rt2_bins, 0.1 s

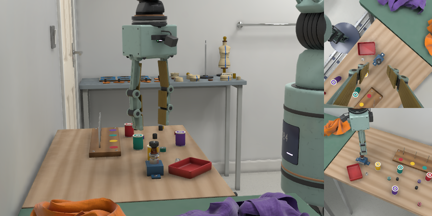R 581 151 147, 0 -1 -100, 84 54 0, 72. Camera 683 1279 389, -11 -98 -19, -99 12 -1

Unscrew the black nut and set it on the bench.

0 126 130 120 129 128 124 200
